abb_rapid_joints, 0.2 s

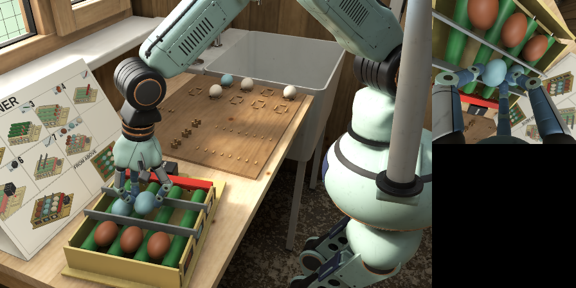R joints -48 38 87 -10 44 44, 397 438 107, 11 7 -99, 98 18 12, 29, tips 0 -46 147, 9 5 147, -10 5 147. Torso joints 291. Base. Camera -12 955 650, 34 -77 -55, -91 -41 0
MoveAbsJ [-47.9,38.2,86.6,-10.2,43.8,43.8], vmax, fine, tool0;
g_MoveTo 29.0;
Set_thumb [0.0,-46.2,146.7];
Set_index [8.9,4.9,146.8];
Set_middle [-9.8,5.1,147.1];
Set_torso [290.9];
Set_base [0.0,0.0,0.0];

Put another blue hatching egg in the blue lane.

MoveAbsJ [-47.8,38.7,86.7,-10.3,43.2,43.9], vmax, fine, tool0;
g_MoveTo 14.6;
Set_thumb [0.0,-38.2,145.7];
Set_index [5.2,0.7,144.3];
Set_middle [-5.6,0.0,144.3];
